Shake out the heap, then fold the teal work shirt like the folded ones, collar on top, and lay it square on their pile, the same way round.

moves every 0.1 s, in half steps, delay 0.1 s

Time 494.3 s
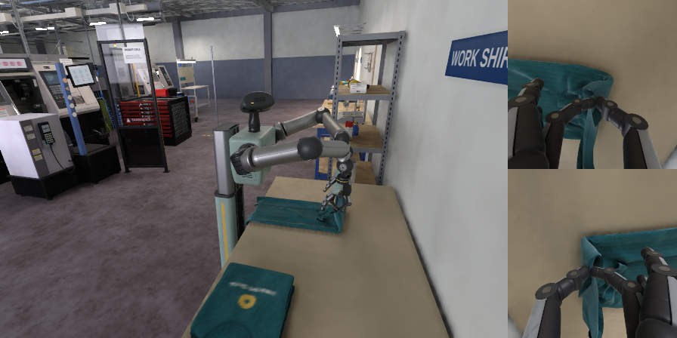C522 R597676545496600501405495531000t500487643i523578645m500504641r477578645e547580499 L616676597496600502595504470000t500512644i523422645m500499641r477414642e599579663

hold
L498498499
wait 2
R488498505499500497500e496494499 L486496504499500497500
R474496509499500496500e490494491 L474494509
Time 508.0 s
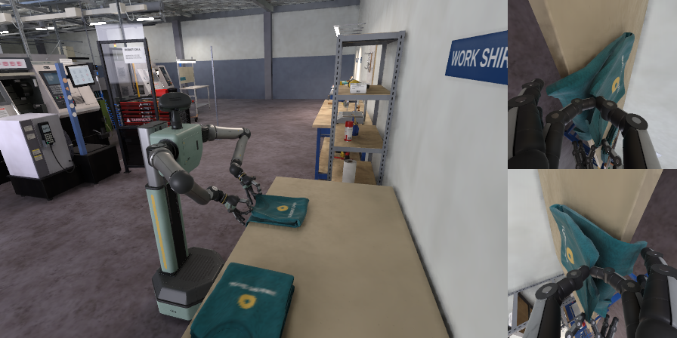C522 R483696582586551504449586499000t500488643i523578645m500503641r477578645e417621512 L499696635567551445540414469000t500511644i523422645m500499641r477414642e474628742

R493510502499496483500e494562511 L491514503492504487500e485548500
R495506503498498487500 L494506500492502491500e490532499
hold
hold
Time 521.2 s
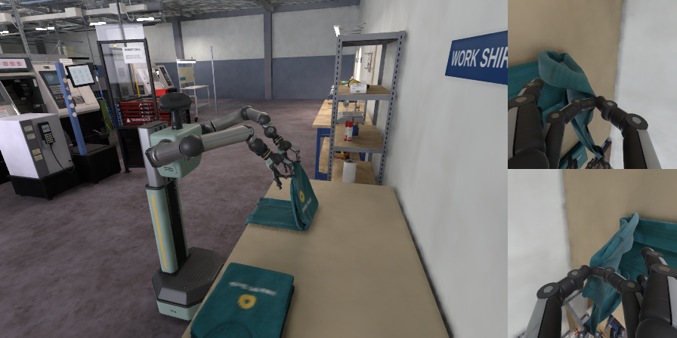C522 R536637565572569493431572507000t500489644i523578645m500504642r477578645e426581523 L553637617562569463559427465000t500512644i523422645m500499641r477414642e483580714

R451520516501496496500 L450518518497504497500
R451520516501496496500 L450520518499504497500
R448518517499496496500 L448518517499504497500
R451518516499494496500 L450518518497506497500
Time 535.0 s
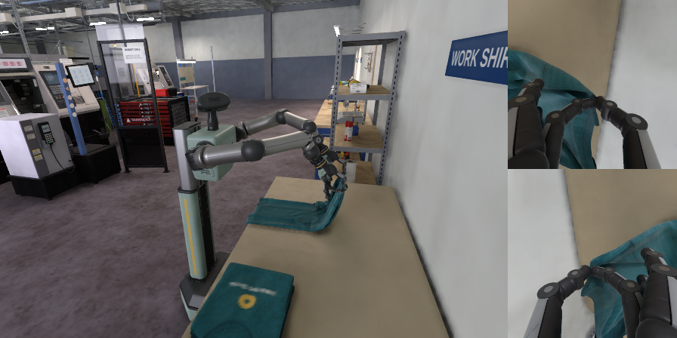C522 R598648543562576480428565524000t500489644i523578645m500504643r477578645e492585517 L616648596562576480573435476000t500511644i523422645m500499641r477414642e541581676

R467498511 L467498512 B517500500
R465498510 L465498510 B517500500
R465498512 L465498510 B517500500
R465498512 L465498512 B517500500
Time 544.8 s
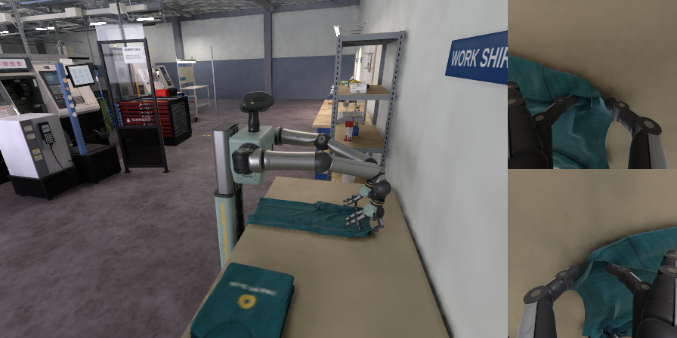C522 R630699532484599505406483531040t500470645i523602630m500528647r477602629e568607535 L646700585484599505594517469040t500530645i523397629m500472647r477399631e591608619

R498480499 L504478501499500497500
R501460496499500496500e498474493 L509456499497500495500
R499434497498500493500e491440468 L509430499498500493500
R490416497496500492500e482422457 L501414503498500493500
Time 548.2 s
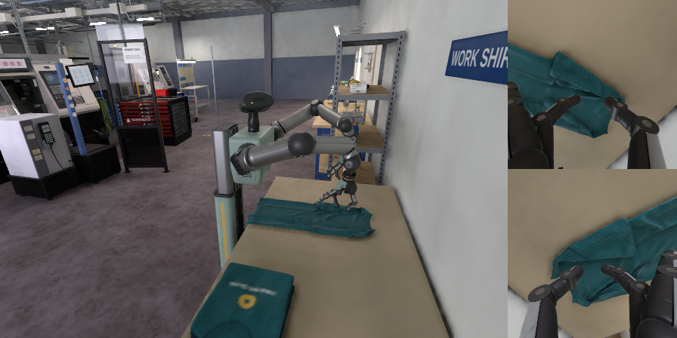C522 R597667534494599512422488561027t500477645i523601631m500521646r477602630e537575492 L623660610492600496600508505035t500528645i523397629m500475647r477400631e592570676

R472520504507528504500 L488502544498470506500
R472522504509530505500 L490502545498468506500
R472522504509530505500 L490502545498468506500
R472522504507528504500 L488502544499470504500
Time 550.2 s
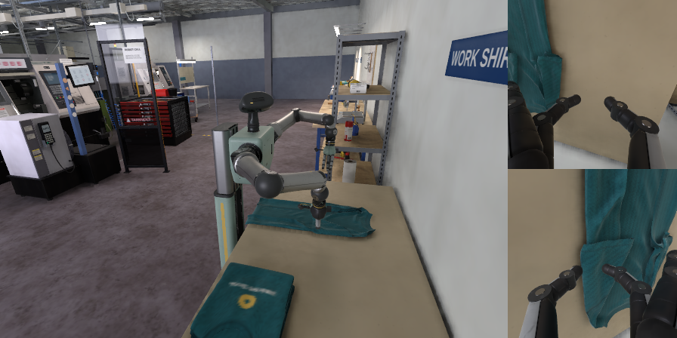C522 R569690538510591541519458589029t500476645i523603629m500522647r477602629e505602466 L612664656492597476532526591035t500527645i523397629m500475647r477400631e569590728

R498500499
hold
L497498501
hold
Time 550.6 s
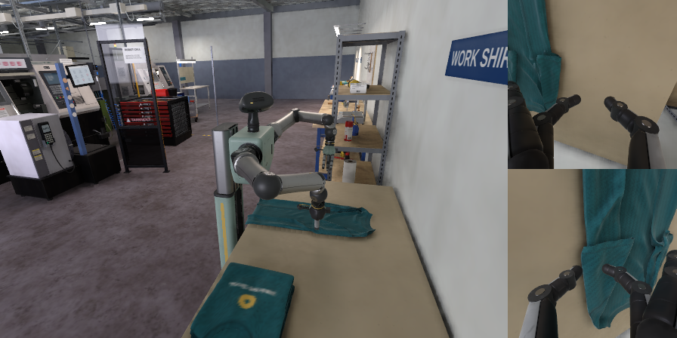C522 R569690538510591541521458588029t500476645i523603629m500522647r477602629e504603465 L612664656491596475530526592035t500527645i523397629m500475647r477400631e569590728

hold
R500500500
hold
R498500499
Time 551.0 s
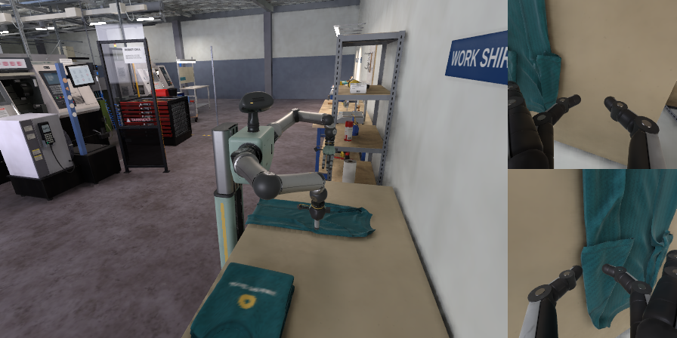C522 R569691538510591541520458588029t500476645i523603629m500522647r477602629e504603465 L612664657491597475531526592035t500527645i523397629m500475647r477400631e569590728

hold
hold
R498506499
R500514500e510498503
R499522502
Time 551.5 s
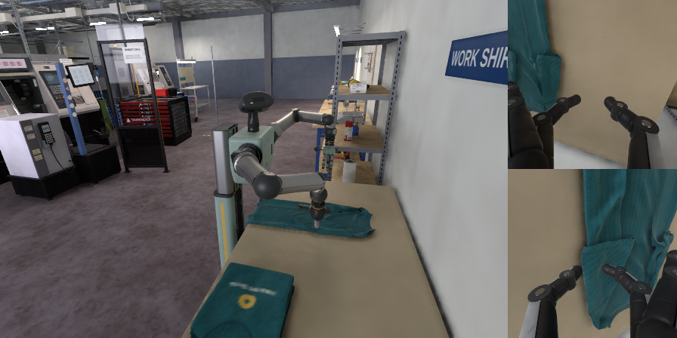C522 R569691538510591541521458588029t500476645i523603629m500522647r477602629e504603465 L612664657491597475531526592035t500527645i523397629m500475647r477400631e569590728

R499528502
R499532502
R499530502
R499524502
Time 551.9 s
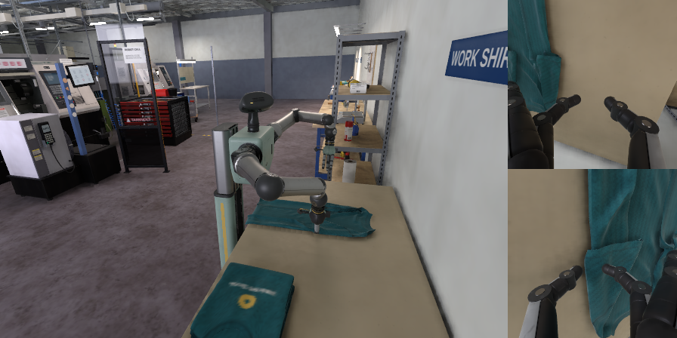C522 R569698538510591541521458588029t500476645i523603629m500522647r477602629e507605466 L612664656491597475531526592035t500527645i523397629m500475647r477400631e569590728

R497516501
R498508499
R498502499500502500500
hold
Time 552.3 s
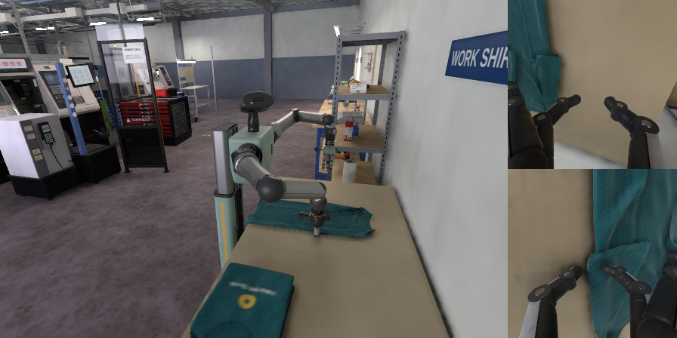C522 R569701539510591541520458588028t500476645i523603629m500522647r477602629e508606466 L612664656491597475531526592035t500527645i523397629m500475647r477400631e569590728

Rt500498500
Rt500501500m500498500
R501502504500498500500t500502500i500499501m500496499r500499500
R502502507t500507498i500496503m500488496r500496503
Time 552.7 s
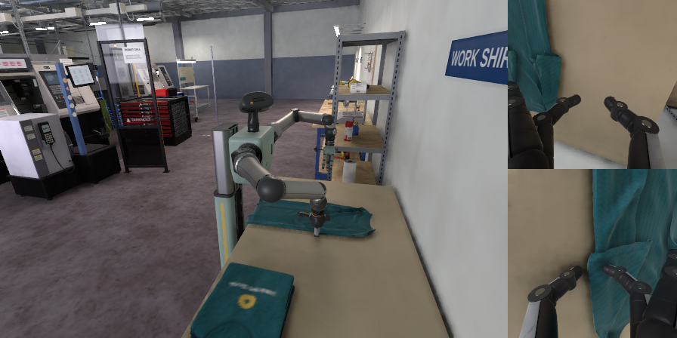C522 R569702539510591541521458588026t500478644i523602629m500521646r477602630e508606466 L612664656491597475531526592035t500527645i523397629m500475647r477400631e569590728

R502504507t500516495i500494505m500475490r500494505
R502502507t500519493i500494505m500473488r500494505
R502500507t500524489i500494505m500470483r500494505
R502500507t500524487i500494505m500471481r500494505
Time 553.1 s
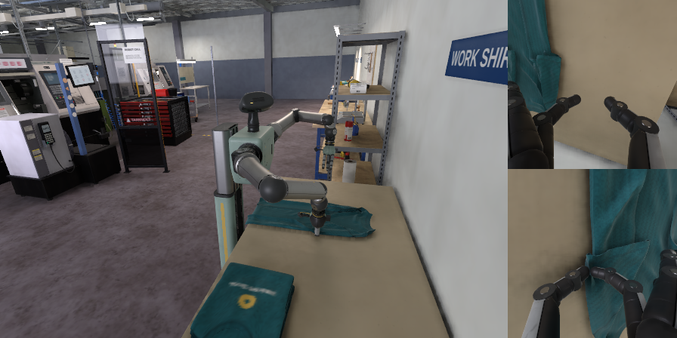C522 R570702540509591541521458588000t500487642i523597634m500505640r477596634e509607467 L612664656491597475531526592035t500527645i523397629m500475647r477400631e569590728

R500500506t500524487i500493505r500493504
R499496504t500524487i500493504m500470481r500493504
R501492504i500495503m500470480r500493504
R500490506i500494503r500493504
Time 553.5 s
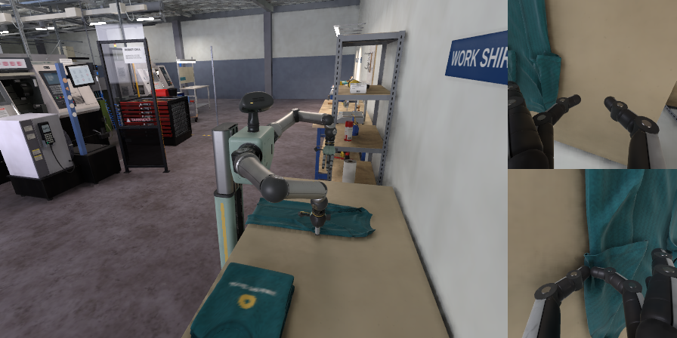C522 R570702541509591541521458588000t500488642i523588640m500504641r477588640e511607467 L612664656491597475531526592035t500527645i523397629m500475647r477400631e569590728

R500490506t500525486i500493504m500469479r500493504
R501490504r500493504
Ri500494503r500494503
hold
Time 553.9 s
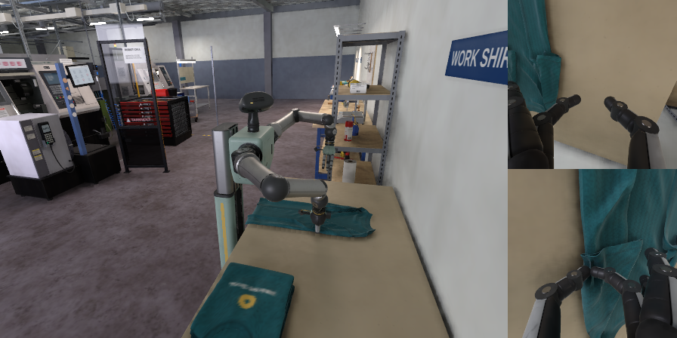C522 R571700542509591541521458588000t500488642i523582643m500504641r477581644e511606467 L612664657491597475531526592035t500527645i523397629m500475647r477400631e569590728

hold
Ri500498501
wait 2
R499494502498502499500
R501486504
R499478508497502501500
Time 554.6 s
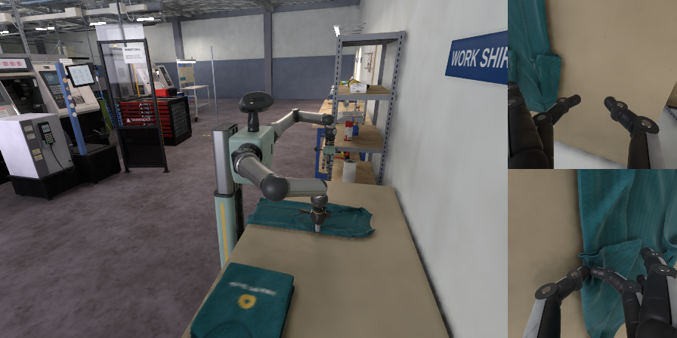C522 R571699543510591540521458588000t500488642i523578645m500504641r477578645e512605468 L612664656491597475531526592035t500527645i523397629m500475647r477400631e569590728

R499474508495504503500
R501474509496506501500
R503474509496506501500
R502478507e513480506
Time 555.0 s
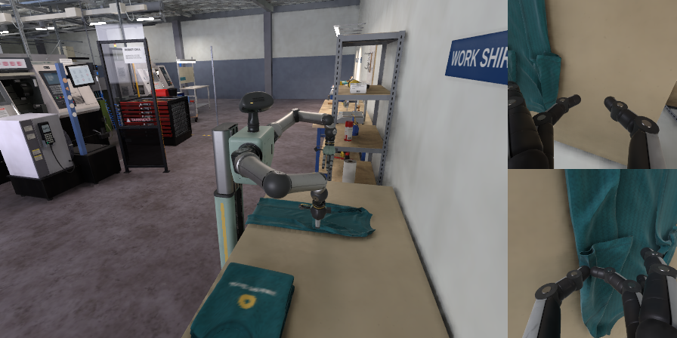C522 R572694544511592537525461589000t500488642i523578645m500504641r477578645e513603468 L612664657491596475531526592035t500527645i523397629m500475647r477400631e569590728

R501484504497502501500
R499490504
hold
hold
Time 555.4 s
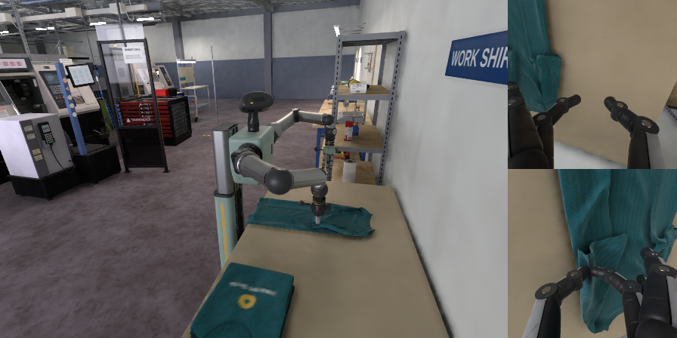C522 R572691545510593536526463589000t500488642i523578645m500504641r477578645e515600469 L612664657491596475531526592035t500527645i523397629m500475647r477400631e569590728

hold
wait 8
R503490505498504499500
R508480513496508501500
R516470524493510502500
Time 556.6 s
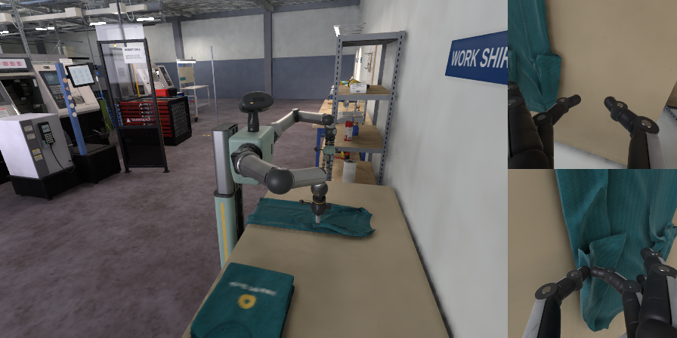C522 R573690546511593534529464589000t500488642i523578645m500504641r477578645e517599470 L612664656491597475531526592035t500527645i523397629m500475647r477400631e569590728

R519464531493514502500
R525466535492516504500
R528470538491516503500
R529480541491518503500
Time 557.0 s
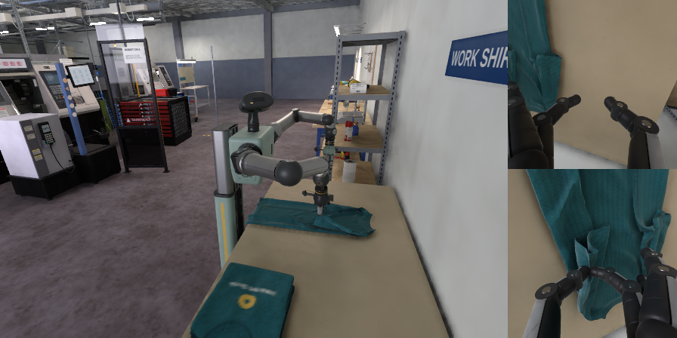C522 R578683553512595528538470587000t500488642i523578645m500504641r477578645e524595475 L612664657491597475531526592035t500527645i523397629m500475647r477400631e569590728

R531486541490522505500
R533490542492524506500
R535494541492522504500e558480556
R533496540492522504500
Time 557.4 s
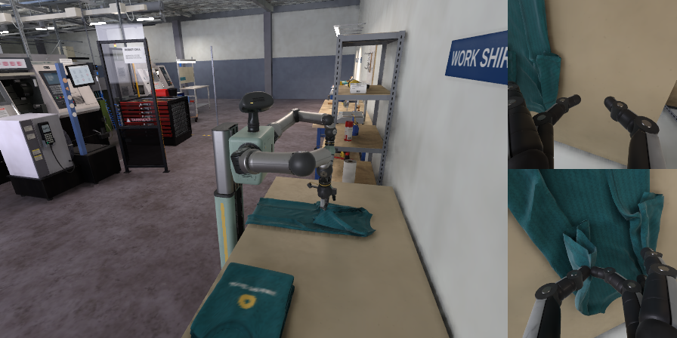C522 R585681562512597519553477581000t500488642i523578645m500504641r477578645e538591486 L612664657491597475531526592035t500527645i523397629m500475647r477400631e569590728

R533496542492524504500
R531502541492524506500
R532510539494522506500
R530518539494522506500
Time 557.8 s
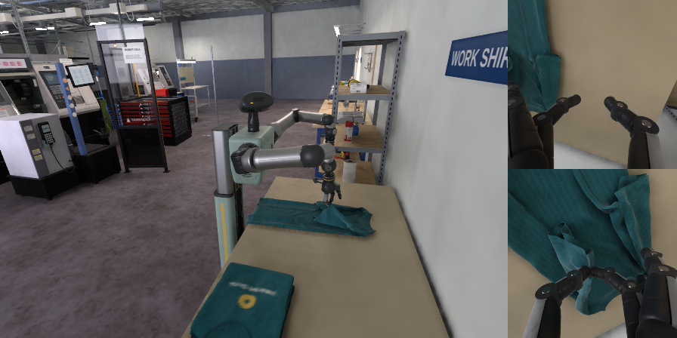C522 R594682572510599510569486571000t500488642i523578645m500504641r477578645e553588503 L612664657491597475531526592035t500527645i523397629m500475647r477400631e569590728

R526524536494520506500
R525530533494520506500
R526534531494522506500e534518565
R523536528494520506500t500525485e529506568
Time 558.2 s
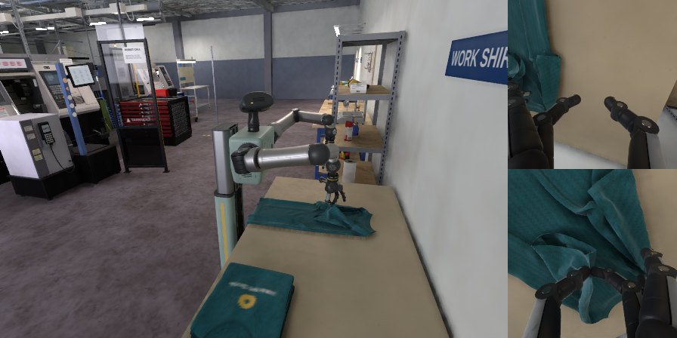C522 R600689580505600504581494559000t500488642i523578645m500504641r477578645e561592517 L612664657491597475531526592035t500527645i523397629m500475647r477400631e569590728

R519536525496516507500e524504564
R515530519496514505500e518510550
R509522511497510503500
R505510506
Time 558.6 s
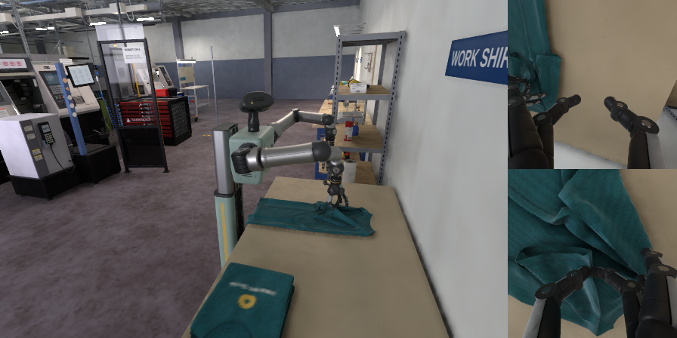C522 R604695584501600500586499551000t500488642i523578645m500504641r477578645e564593527 L612664657491596475531526592035t500527645i523397629m500475647r477400631e569590728

R500502500500502500500
hold
hold
hold
hold
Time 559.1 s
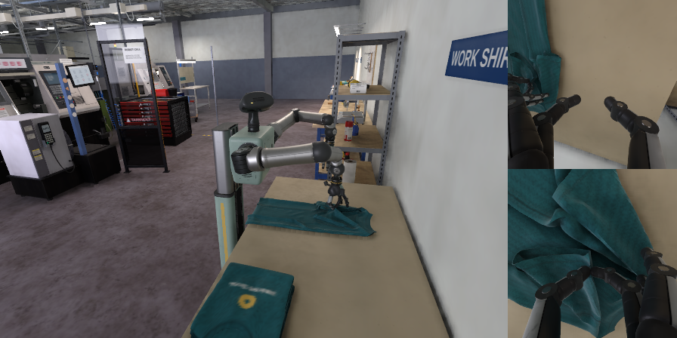C522 R604696584500600500587500549000t500488642i523578645m500504641r477578645e565594529 L612664657491596475531526591035t500527645i523397629m500475647r477400631e569590728

R499498497
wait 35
Rm500468478
hold
hold
Rt500526485
hold
hold
hold
hold
R500500500
R504502501t500518491i500505497m500476486r500505497
R504500501t500501499i500514492m500498499r500515491
R504498501t500487502i500518489m500517504r500518489
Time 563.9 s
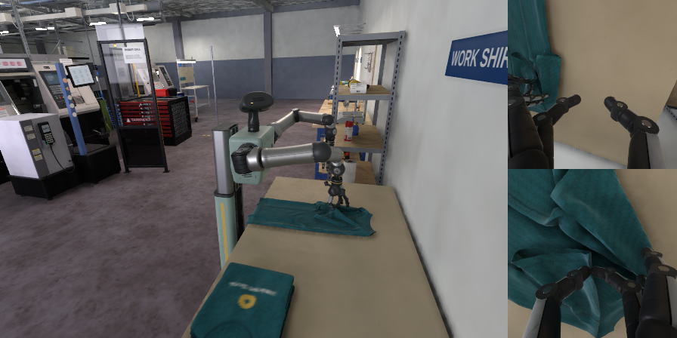C522 R605696585500600500587500549000t500488643i523579645m500505642r477578645e565595529 L612664657491596475531526592035t500527645i523397629m500475647r477400631e569590728

R503498503t500484502i500517489m500521504r500515491
R503498503t500483502i500512491m500521504r500510493
R502496501t500491501i500508493m500511501r500507494
R502496501i500505496m500503500r500506495
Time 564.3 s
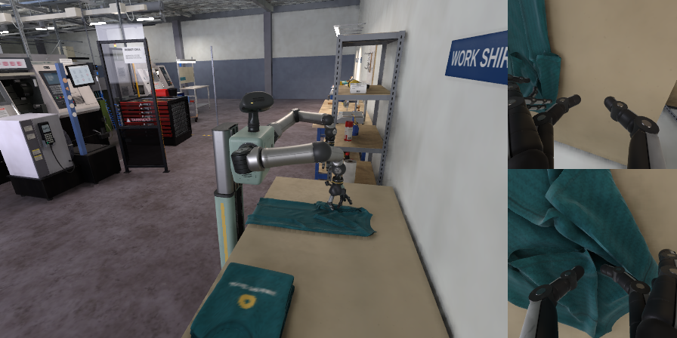C522 R607696585500600500587500549028t500476644i523598633m500522646r477597634e566595531 L612664657491596475531526592035t500527645i523397629m500475647r477400631e569590728

R503496503
R503498503
hold
hold
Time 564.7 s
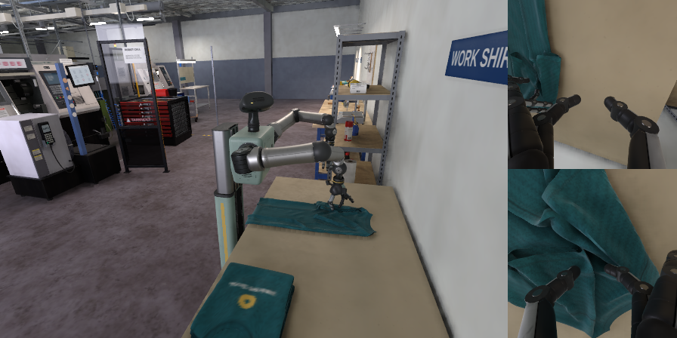C522 R608696586500600500587500549035t500473645i523603629m500526646r477603629e566595532 L612664657491596475531526592035t500527645i523397629m500475647r477400631e569590728

hold
R500476500t500498500m500502500 L497500497
R502452501 L495502494
R504432499500496500500 L492504491
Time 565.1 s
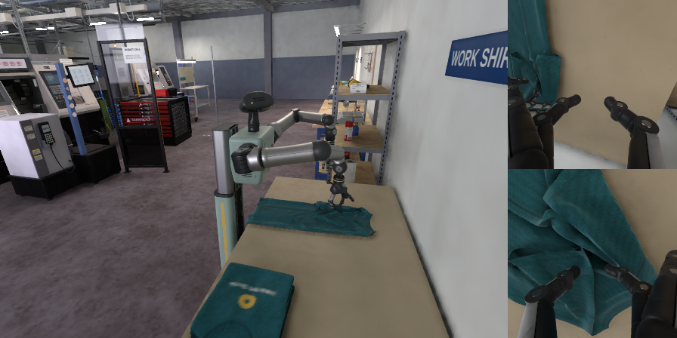C522 R608693586500600500587500549037t500472645i523603629m500526646r477603629e566594532 L612665656491596475531526592035t500527645i523397629m500475647r477400631e569590728

R505424497502490501500e489444509 L489506488
R506438489500480500500e485438508 L490510486498500499500
R504458482500472500500e487456502 L489510482497502501500
R504468474503466499500e487470489 L488512479497504501500
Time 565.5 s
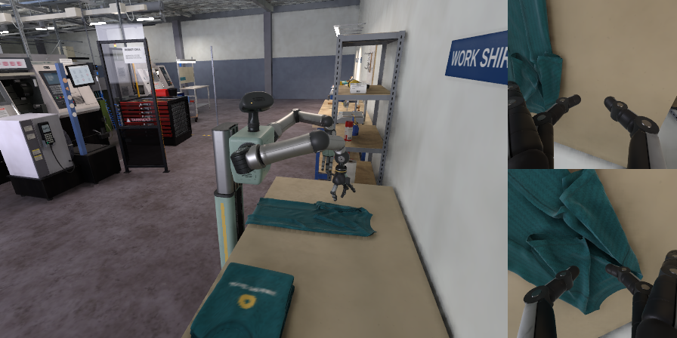C522 R610679585501600500581500559039t500471645i523603629m500528646r477603629e563583532 L611667654491596474531527591035t500527645i523397629m500475647r477400631e569590728

R503474465503466499500 L488514477
R499476458500466500500 L487512475498502499500
R497476455500466500500 L485512474496504501500
R497478451500468500500 L485514474
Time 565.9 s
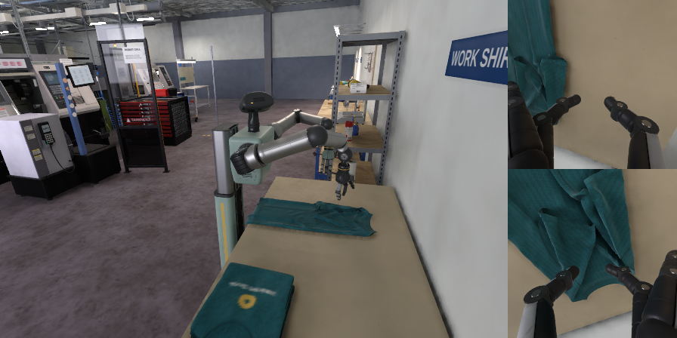C522 R611674577501600501563499578039t500471645i523603629m500528646r477603629e559576528 L608670649490596473533529590035t500527645i523397629m500475647r477400631e571591727

R496480446500468500500 L486514472497504501500
R495484442501466498500 L486514470e515494486
R496486440503466499500 L486514470498502499500
R495488442502468501500 L486514472496504499500
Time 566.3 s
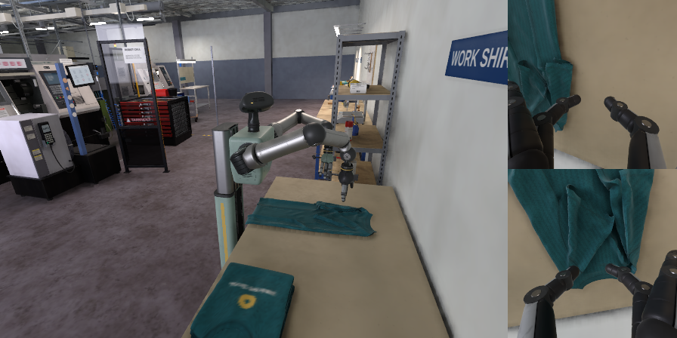C522 R611670565501600502541498591039t500471645i523603629m500528646r477603629e555572520 L606674643488595472535530589035t500527645i523397629m500475647r477400631e574591724

R495488444500466500500 L486514472496504501500
R494488446500466500500 L485514474
R495490448500466500500 L487514475497502501500
R497492451501468498500 L488512477497504501500
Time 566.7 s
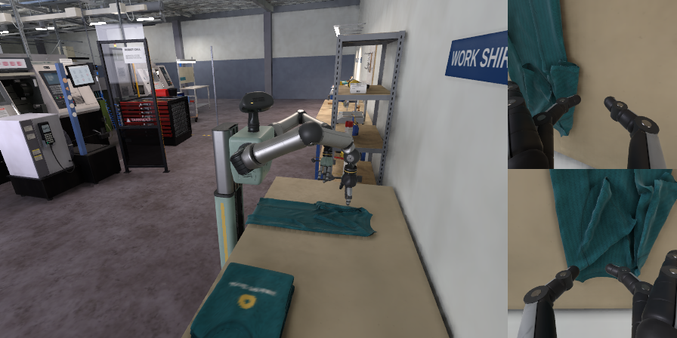C522 R610668552500600503513497599039t500471645i523603629m500528646r477603629e549569512 L603678636487594470537533587035t500527645i523397629m500475647r477400631e577592721

R497494455501468498500 L488512479
R498494461500466500500 L488510479498502499500
R497494463500466500500 L489510482498502499500
R498494466500466500500 L491510482498502499500
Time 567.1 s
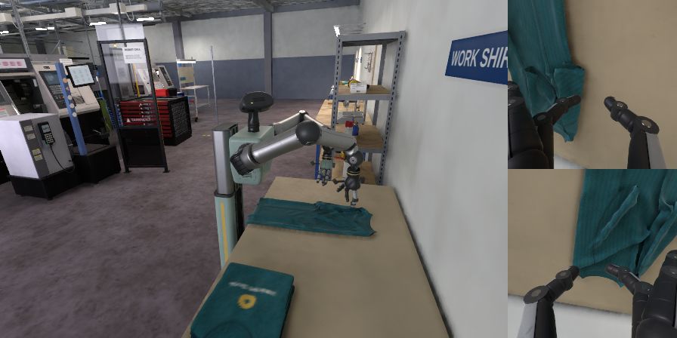C522 R610667543499600504487496599039t500471645i523603629m500528646r477603629e546567509 L601680632486594469539534586035t500527645i523397629m500475647r477400631e579593719

R498494466498468499500e496502492 L491510482497502501500
R498494466498468499500e498510487 L489510482
R498496468500466500500e500512487 L491508482500502500500
R498496468500466500500e499506491 L491508482500504500500
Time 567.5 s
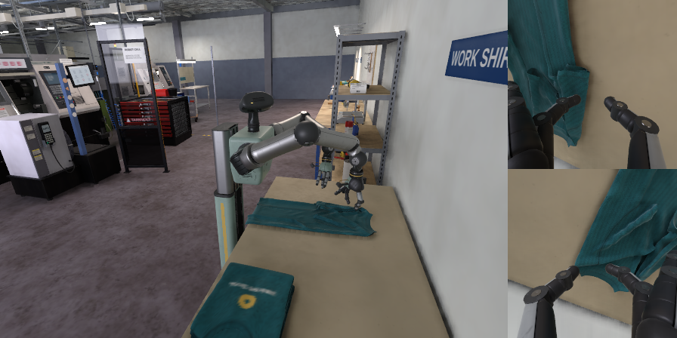C522 R610666537499600503465496594039t500471645i523603629m500528646r477603629e545567506 L600683629485594468539535585035t500527645i523397629m500475647r477400631e581593717

R497496470500468500500e500506494 L490510484
R497496470500468500500e501510492 L490510484498502499500
R496496472500466500500e500506494 L492508485
R498496472498466499500 L492508487498502499500
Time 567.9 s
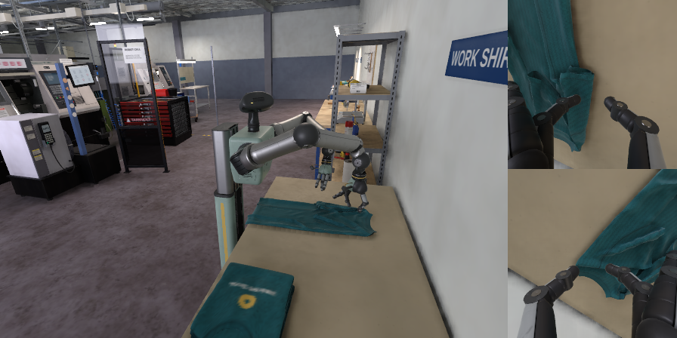C522 R610665529498600504440496580039t500471645i523603629m500528646r477603629e544568503 L598685625484593468541536584035t500527645i523397629m500475647r477400631e584594714

R498496472498466499500e501504498 L492508487
R498496472500466500500e502512494 L492508487500502500500
R498498474500468500500 L492506485500502500500
R500498475500468500500 L492506487
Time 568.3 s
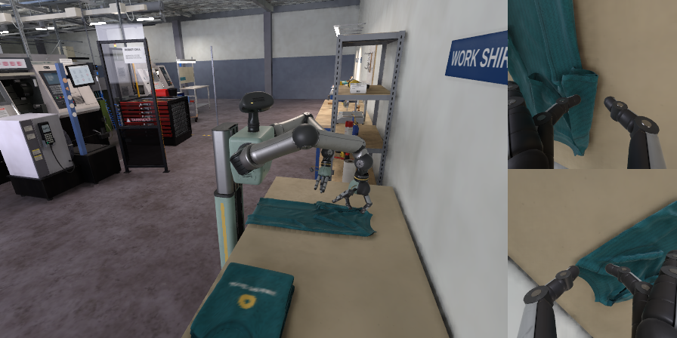C522 R611665524497600503423496564039t500471645i523603629m500528646r477603629e543569502 L597687622484593468542536583035t500527645i523397629m500475647r477400631e585595712

R499496477498466499500 L493508489497502501500
R497496478498466499500e501504498 L493508489e509498486
R498498480500468500500e502512492 L493506489500502500500
R498500480500474500500 L494504492
